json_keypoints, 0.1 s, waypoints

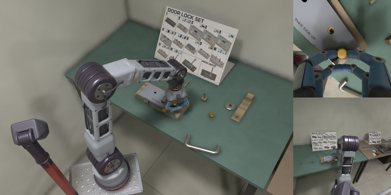R 508 -361 59, 1 0 -100, 9 -100 0, 19, tips 19 -17 131, 18 18 131, -18 5 129, -18 -5 129. Base. Camera -295 -185 1143, 64 -3 -77, -17 -98 -10
{"arm": {"points": [506.6, -360.9, 178.9, 505.7, -341.4, 58.9, 509.3, -379.9, 58.9], "thumb": [19.4, -16.9, 131.0], "index": [18.4, 17.8, 130.7], "middle": [-18.4, 5.0, 128.7], "ring": [-18.4, -5.0, 129.0]}, "base": [0.0, 0.0, 0.000]}

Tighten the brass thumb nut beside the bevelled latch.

{"arm": {"points": [508.2, -355.1, 178.4, 511.7, -343.6, 58.4, 506.7, -367.4, 58.4], "thumb": [18.1, 3.2, 116.9], "index": [18.4, -12.8, 108.8], "middle": [-18.4, -20.3, 107.0], "ring": [-18.4, 20.8, 106.6]}, "base": [-0.1, 0.1, 0.000]}
